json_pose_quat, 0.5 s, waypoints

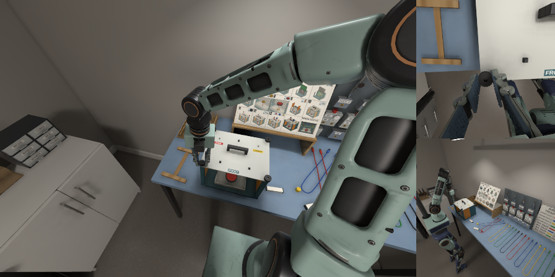R 310 269 212, 0 0 -100, 22 -97 0, 24. Base. Head 15 49. Camera -5 156 728, 64 18 -75, 27 -96 0
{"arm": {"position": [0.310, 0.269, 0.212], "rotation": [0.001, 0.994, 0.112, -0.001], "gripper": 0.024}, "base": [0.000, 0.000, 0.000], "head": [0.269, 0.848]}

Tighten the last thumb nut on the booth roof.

{"arm": {"position": [0.311, 0.269, 0.211], "rotation": [0.004, 0.990, -0.139, -0.001], "gripper": 0.013}}
